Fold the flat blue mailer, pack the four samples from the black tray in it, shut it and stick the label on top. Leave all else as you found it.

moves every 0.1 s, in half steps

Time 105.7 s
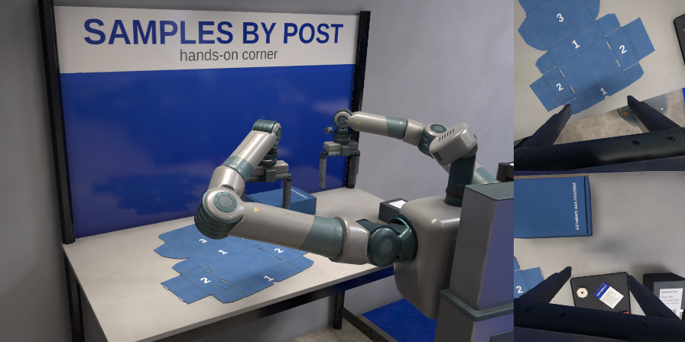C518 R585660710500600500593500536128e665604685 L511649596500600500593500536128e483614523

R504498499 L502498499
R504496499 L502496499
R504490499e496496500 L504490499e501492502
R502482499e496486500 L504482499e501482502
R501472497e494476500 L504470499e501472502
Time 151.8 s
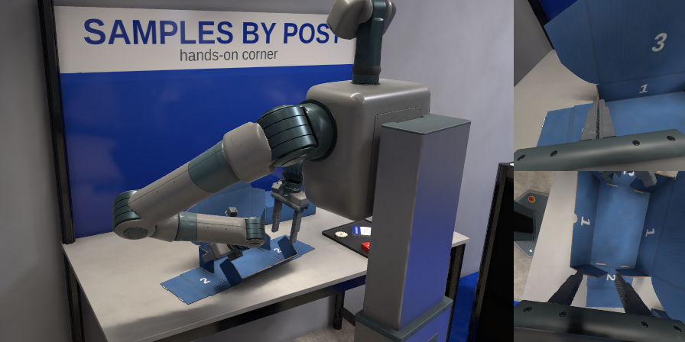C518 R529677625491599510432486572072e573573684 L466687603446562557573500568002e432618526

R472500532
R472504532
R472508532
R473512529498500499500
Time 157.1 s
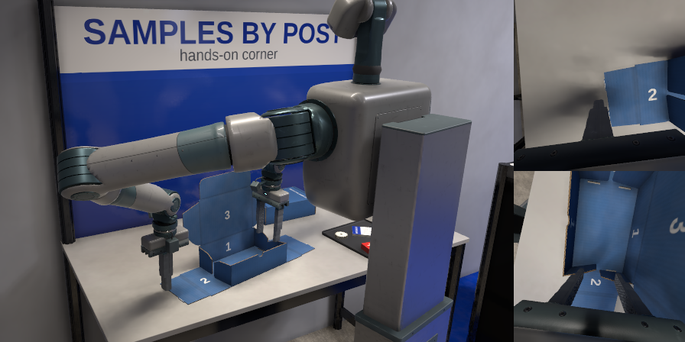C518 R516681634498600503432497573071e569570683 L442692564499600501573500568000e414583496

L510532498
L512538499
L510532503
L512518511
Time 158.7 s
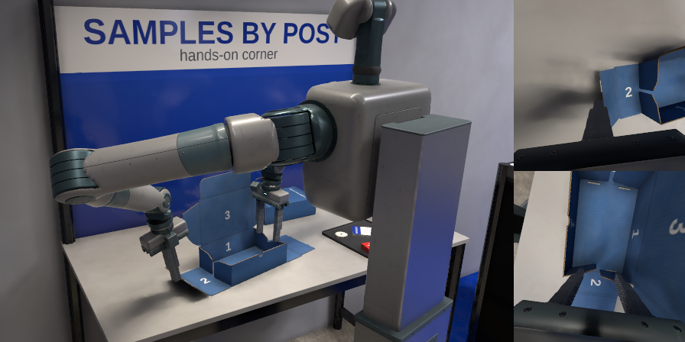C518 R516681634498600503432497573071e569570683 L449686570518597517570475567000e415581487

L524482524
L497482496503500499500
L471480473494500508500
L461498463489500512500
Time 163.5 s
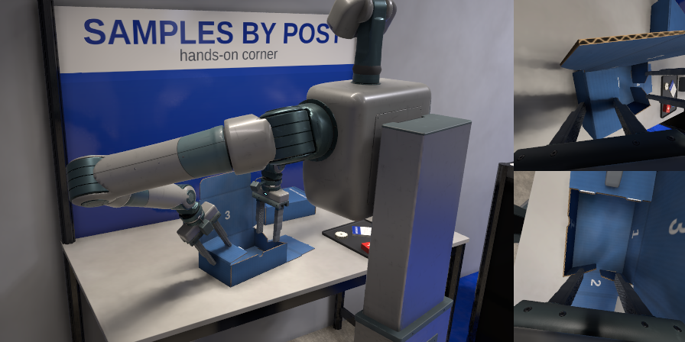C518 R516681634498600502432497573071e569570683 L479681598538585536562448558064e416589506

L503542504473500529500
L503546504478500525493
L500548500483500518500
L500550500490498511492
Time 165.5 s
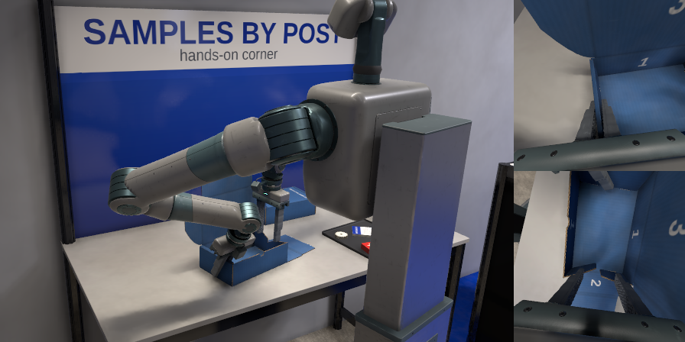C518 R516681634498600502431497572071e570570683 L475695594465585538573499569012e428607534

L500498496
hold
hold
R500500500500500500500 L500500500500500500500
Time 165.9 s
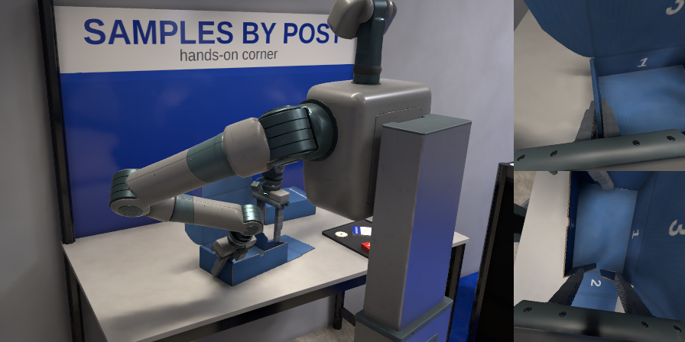C518 R516681634498600502431497572071e569570683 L475695594463585539573500569012e428607535

hold
hold
hold
hold
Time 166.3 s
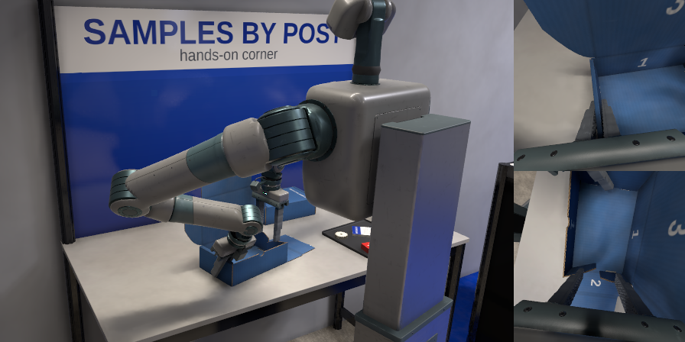C518 R516681634499600502431498572072e569569683 L475695594464585539573500569012e428608534

hold
hold
hold
L501498494
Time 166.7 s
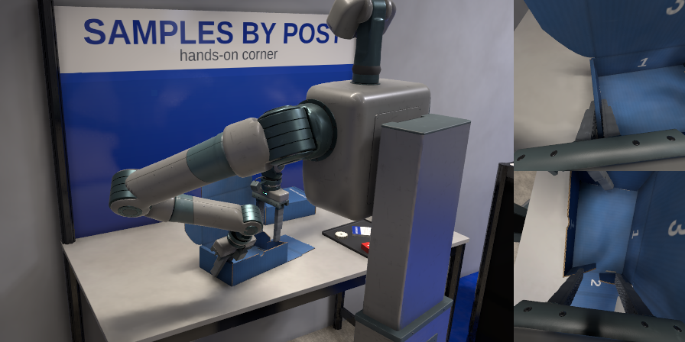C518 R516681634498600502431498572072e569569683 L475695594463585539573500569012e428608534

L500496491
hold
hold
hold
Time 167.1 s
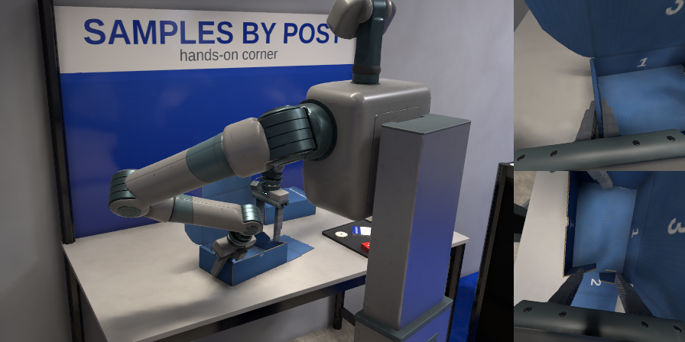C518 R516681634498600502431498572072e569569683 L475694593464585539573499569012e428607534

hold
R503484495499502502500 L501498498497500501497
R498468490499506502500
R484458478495518504500 L500498500500500500508
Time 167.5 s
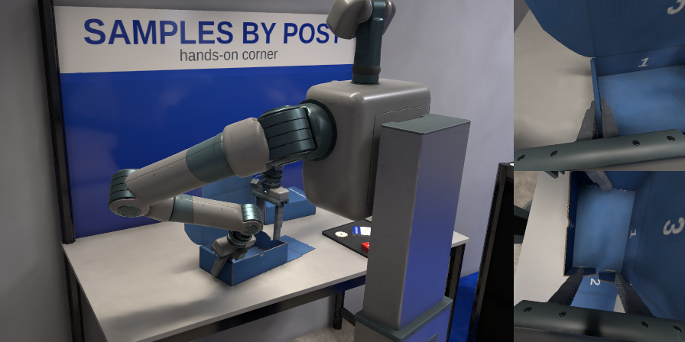C518 R516679633498600501432498573072e570568683 L475694593463585538573501569010e428607534

R467460469491530504497 L503498499500500500497
R454466458486538504500
R446472453485544503497
R442476451484546505500e474512489
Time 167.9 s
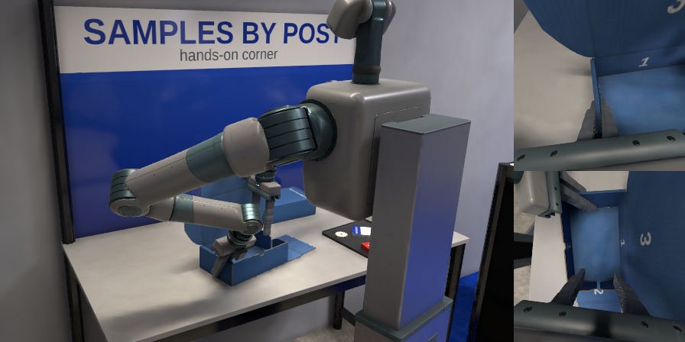C518 R508673627495600495450502587066e568568682 L475694593463585538573501569008e428607534

R441480453484546505497e476514490
R439484452483546507500e473520486
R439490452483546507497e475524487
R440494450484546505500e473534483
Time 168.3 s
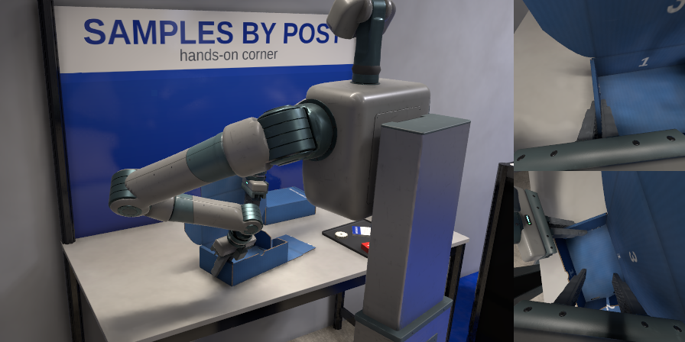C518 R498670619490599488474509596060e563571680 L475694593463585538573501569008e428607534

R439496452484546505497e474534484
R438496451484546505500e472538481
R438498451483546507497e474534482
R437498453483546507500
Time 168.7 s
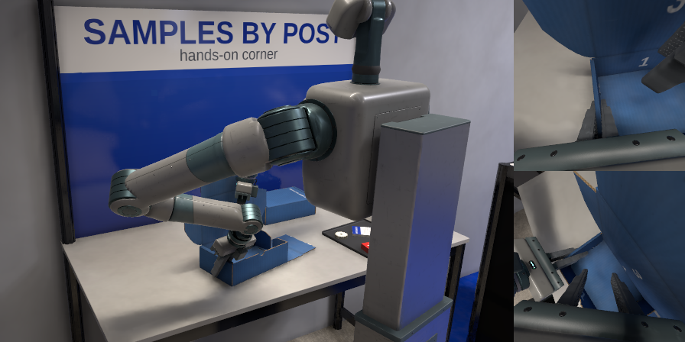C518 R489670612484597483497517599054e559576677 L475694593463585538573501569008e428607534

R438498454483546507497
R438500454484546505500
R440504455484546505497
R444514457484546505500
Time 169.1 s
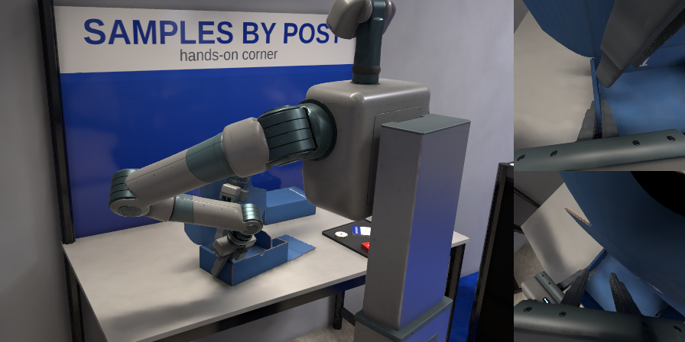C518 R477671604476595479525527593048e554582674 L475694593463585538573501569008e428607534

R452526463486542506497
R465532472488532505500
R480534483494520503497
R491522491496510503500
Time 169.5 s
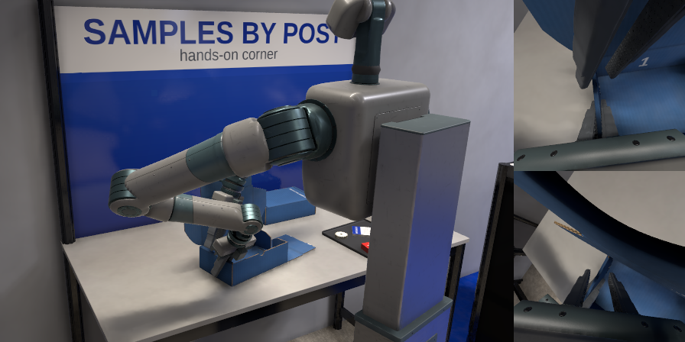C518 R471676600470593478540533585042e552591670 L475694593463585538573501569008e428607534

R497512496499504502497
R501502498
R503500499500500500497
R503498499
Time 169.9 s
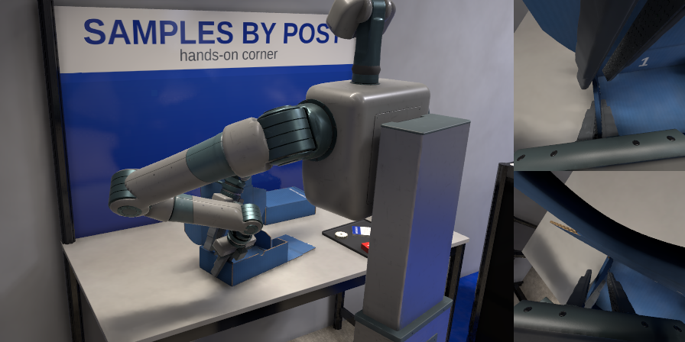C518 R471677599469593478541534585036e552593669 L475694593463585538573501569008e428607534

R503498499500500500497
hold
R501498498500500500497
hold
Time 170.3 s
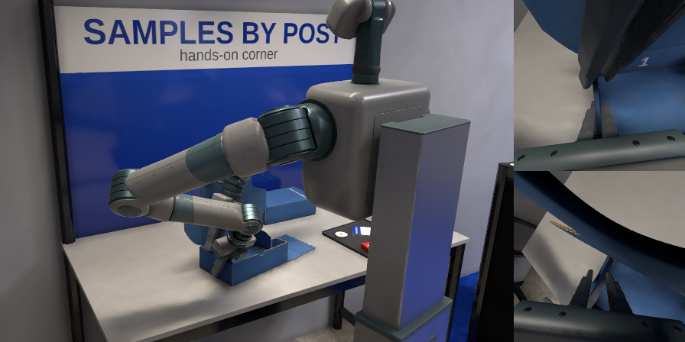C518 R470677599469593478541534585030e552593669 L475695593463585538573501569008e428607534

R503498499500500500497 L501498498
R503498499
R503498499501500503497
hold
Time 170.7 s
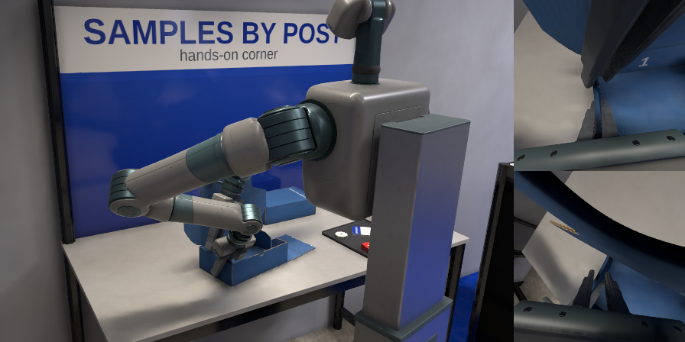C518 R470677599469592478541534585024e552593669 L475695593463585538573501569008e428607534

R503498499500500500497
hold
R502498501500500500497
hold
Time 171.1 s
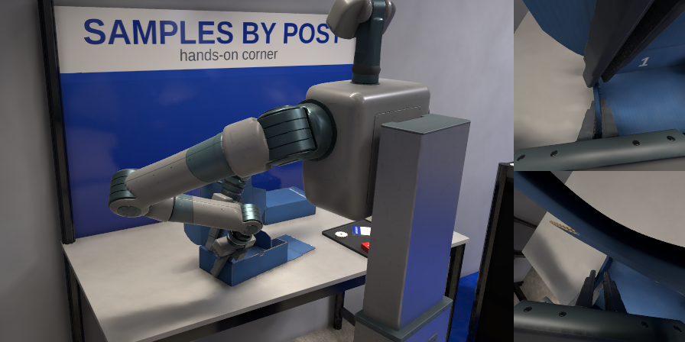C518 R470677600469593478541534585018e552593669 L475695593463585538573501569008e428607534

R503498499500500500482
R503508499e496500498
R503522499e497506496
R502534501 L503496499
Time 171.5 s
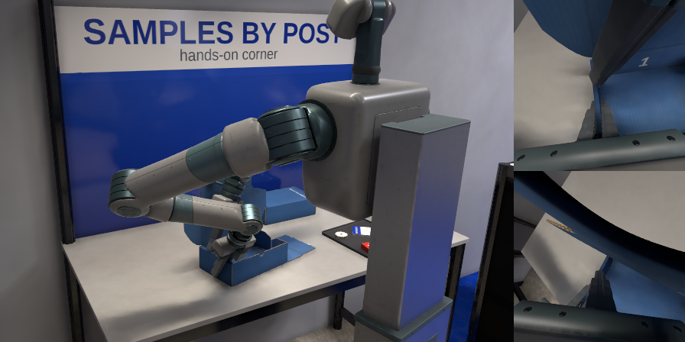C518 R470678599469592478541534585000e552593669 L475695593463585537573501569008e428607534

R504540502
R507544504
R509554505
R508558506
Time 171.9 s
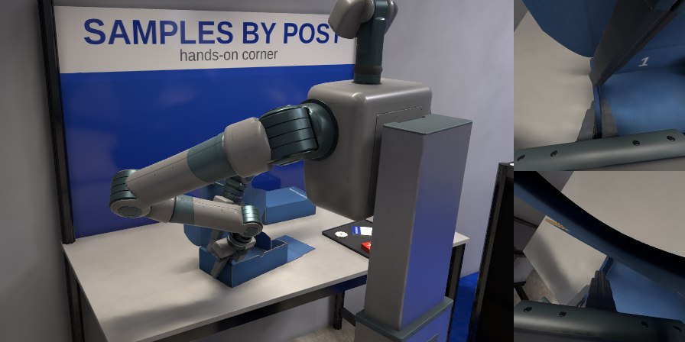C518 R470679599467591476540537584000e553594669 L475696593463585538573501569009e428608534

R508558506
hold
hold
hold
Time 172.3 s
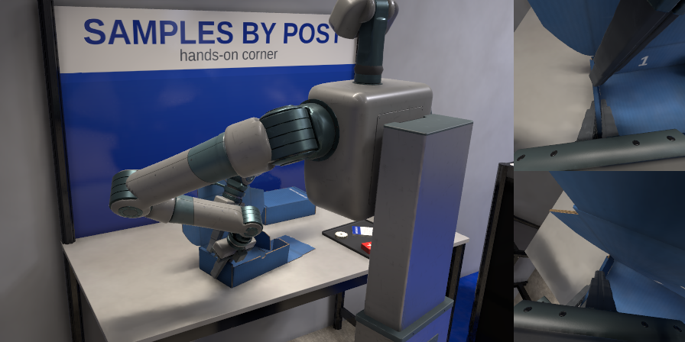C518 R470679599466591475539538584000e554595669 L475696593463585538573501569009e428608534

R507560508
R507562508
hold
hold
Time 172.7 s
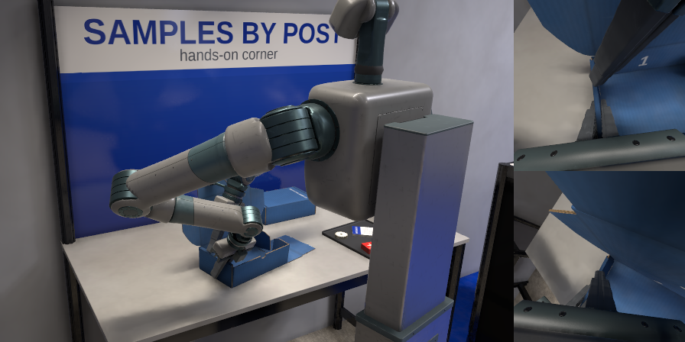C518 R470679599466591474539538584000e554595670 L475696593463585538573501569009e428608534

hold
hold
hold
hold
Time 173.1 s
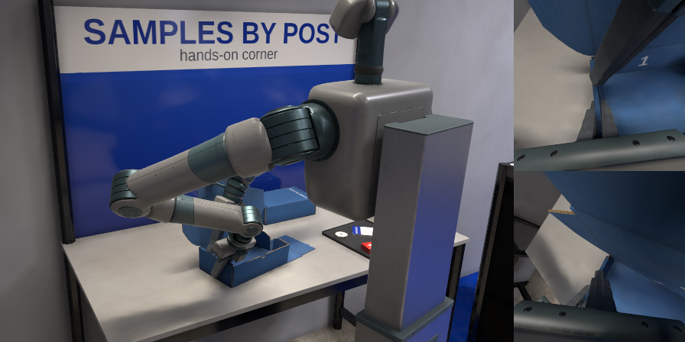C518 R470679599466591474539538584000e555595670 L475696593463585538573501569009e428608534

hold
hold
hold
hold
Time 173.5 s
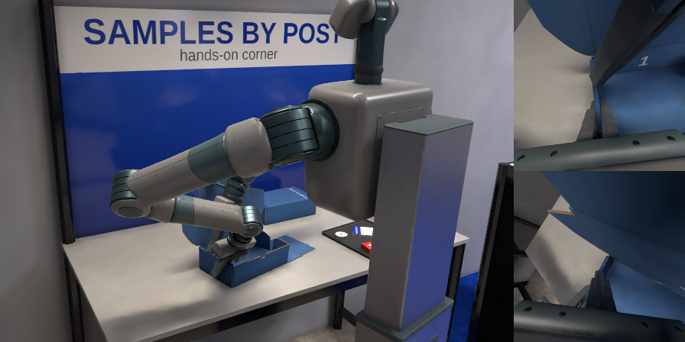C518 R470679599466591474539538584000e555595670 L475696593463585538573501569009e428608534

hold
hold
R506560506508502493500
hold
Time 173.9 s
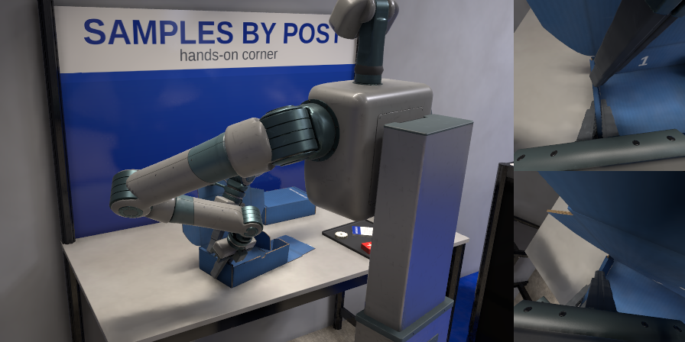C518 R471680599466591474539538584000e555596670 L475696593463585538573501569009e428608534

hold
hold
R506544506
R506528506
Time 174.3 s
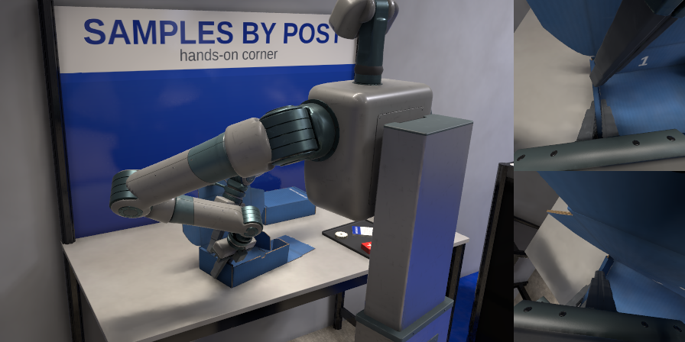C518 R471680599466591475539538584000e555596670 L475696593463585538573501569009e428608534

R508498506
R513468509508502493500e488466505
R535448523507506490500e505450521 L503490499
R563436540507508490500e529440536
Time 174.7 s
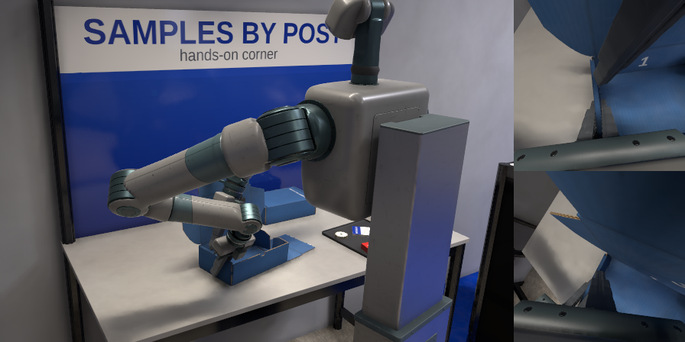C518 R473675602470593478542534584000e554592671 L475694593463585538573501569009e428607534

R589450563508510489500e559448547
R607470579507512486500e579458551
R616490588507512486500e592470549
R620502595507514483500e599470548
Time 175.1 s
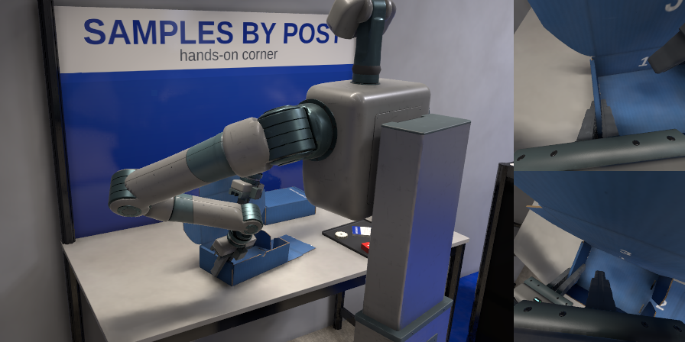C518 R490670615475596484550527582000e566584679 L475694593463585538573501569009e428607534

R620506595508514484500
R620506595508514484500
R619506592508514484500
R621508593507514483500e606476526
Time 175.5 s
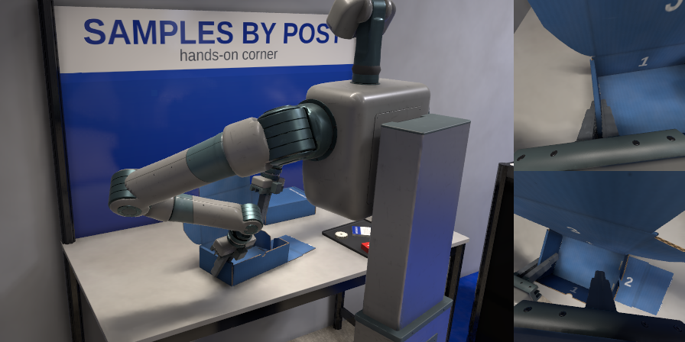C518 R509671630482598490559518579000e583580686 L475694593463585538573501569009e428607534

R620508595507514483500e606472522
R620508595508514484500e606472518
R617514596508512484500e604476512
R613522594508514484500e596484506
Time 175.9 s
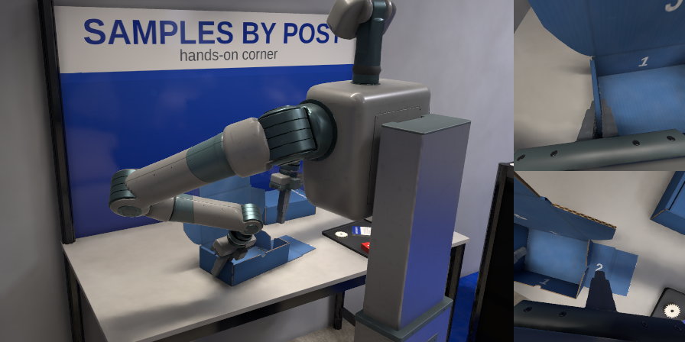C518 R529673646490599495566510575000e602576689 L475694593463585538573501569009e428607534

R609534594508514484500
R602548590507514486500
R590568579507510488500
R572582565505506491500
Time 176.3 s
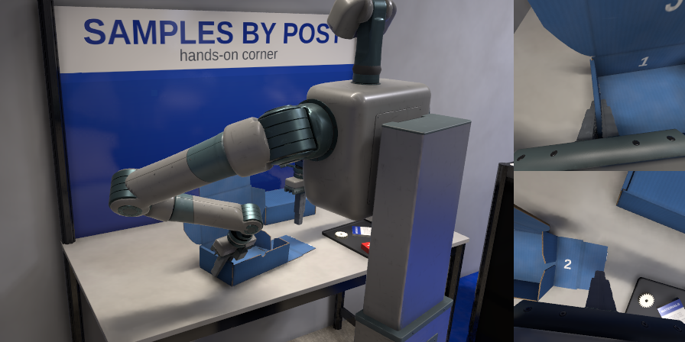C518 R543679660497600499571503570000e617576689 L475694593463585538573501569009e428607534

R549582544e522530493
R531568528e503526495
R514542512e497520496
Re496512498
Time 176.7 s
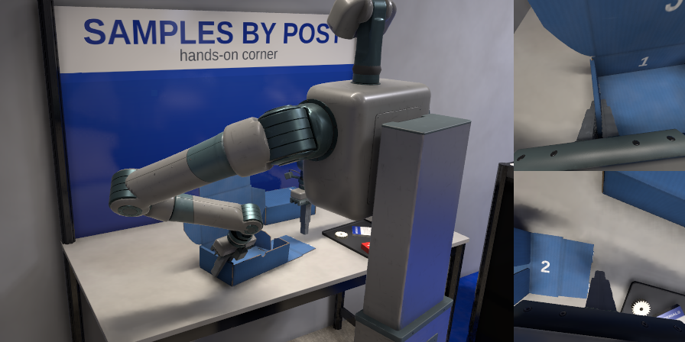C518 R550692666499600500572501569000e620580688 L475694593463585538573501569009e428607534

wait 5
L499498497
hold
hold
R499512493501502498500
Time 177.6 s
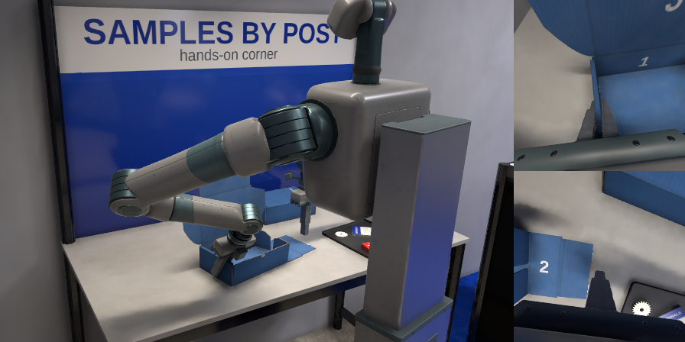C518 R550692666499600500572501569000e620581687 L475694593463585538573501569009e428607534

R500528487501504498500
R499536484
R496532486
R490518485
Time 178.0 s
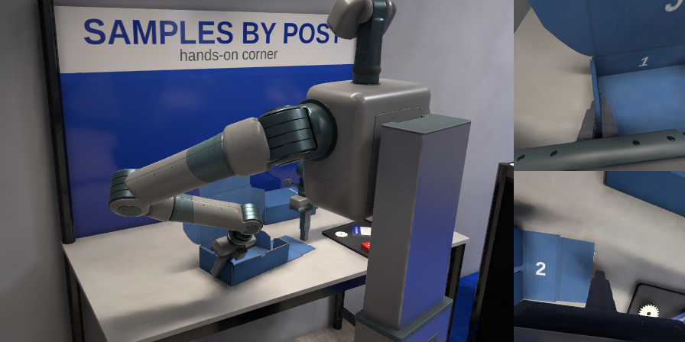C518 R550698664500600500573500568000e618584687 L475694593463585538573501569009e428607534

R484506483
R486498484499500502500
R490494488497500505500
R495486493493500510500
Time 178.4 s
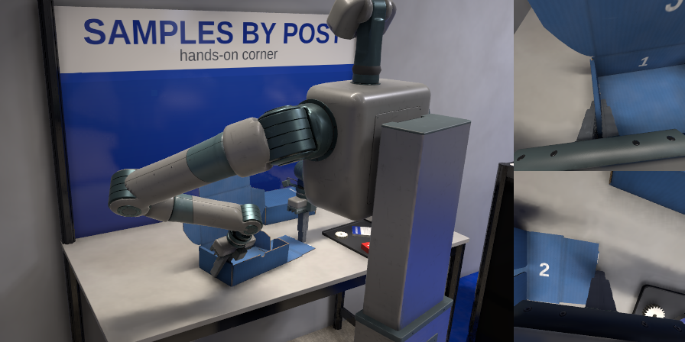C518 R548698662499600500573501568000e616585687 L475694593463585538573501569009e428607534

R497476494488500514500 L503498499
R494462490483500518500
R489454487480500521500e548474498
R483448482480500521500e546470499
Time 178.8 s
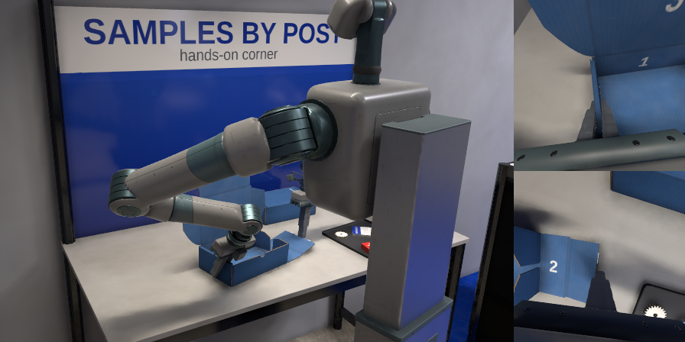C518 R547694662491599492573512568000e623583687 L475694592463585538573501569009e428607534

R475448475483500520500
R468450470483500518500
R466458466484500517500
R471470469487500516500
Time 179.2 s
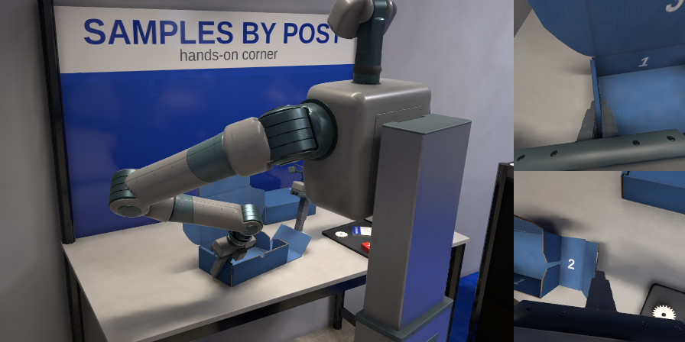C518 R543685658480596482571527566000e628579686 L475694592462585538572501569009e428607534

R482478479492500511500
R507478504499500502500
R533474527507500490500
R544496537511500488500 L504498500501502498500
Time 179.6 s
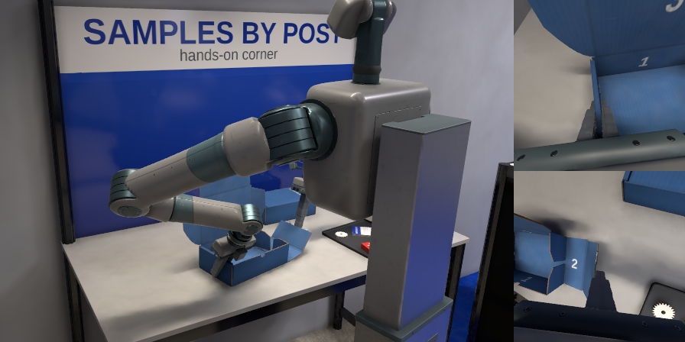C518 R544682659480596482570527566000e631578686 L475694593463585538572501569009e428607534

R540526532510500489500
R533552527509500491500e491514500
R526564523508500493500
R517566516508500493500
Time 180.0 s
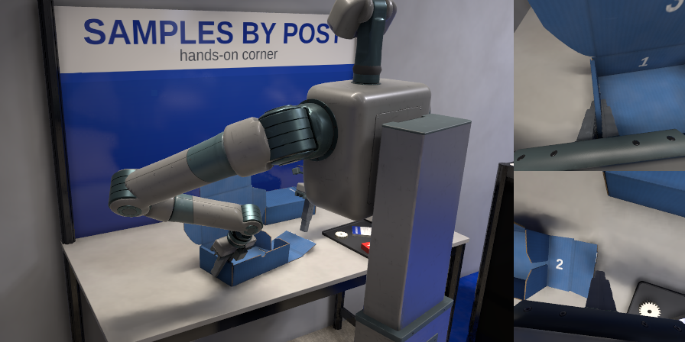C518 R550690664485598487572520567000e631579686 L475694593463585538573501568009e428607534

R507566504508500493500
R501548498506500494500
hold
hold
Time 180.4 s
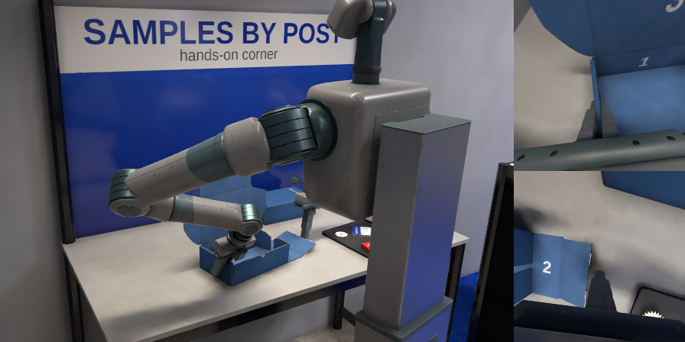C518 R550698664488599489572516567000e627583686 L475694593464585538573501568009e428607534

hold
hold
R491496484494500506500
R481494472487502516500
R477478466478502525500
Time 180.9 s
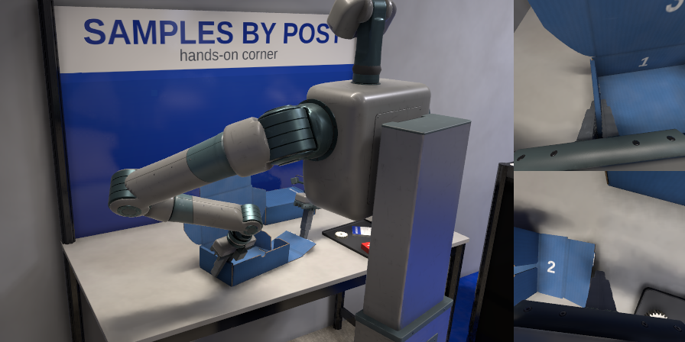C518 R548697662484598485572522566000e628584686 L475694593464585538573501568009e428607534

R476460469472502531500
R471444469472500532500e542484493
R459442462475500530500
R451456456483500520500
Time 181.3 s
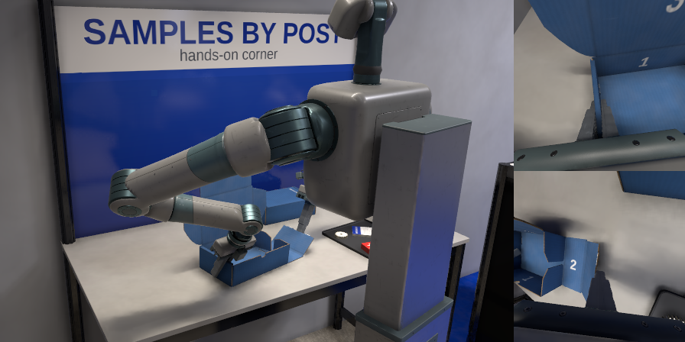C518 R543689657468590471566543561000e635582684 L475694593463585538573501568009e428607533

R450478453
R458508460
R472534472500500500500
R486552484506500494500
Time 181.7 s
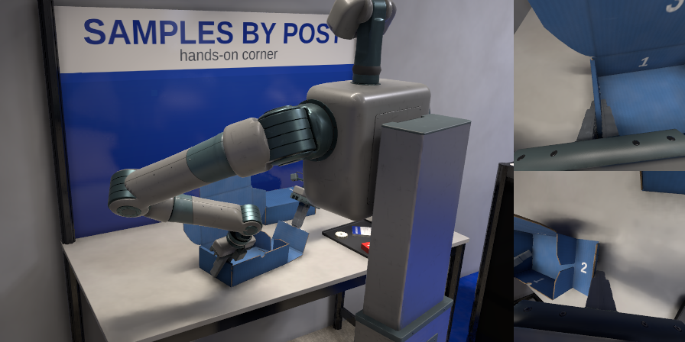C518 R537691651466589469565546560000e631584685 L475694593463585538573501568009e428607534

R494556490511500488500
R496542491511500488500
R496530491
R492504494503500499500e483502502
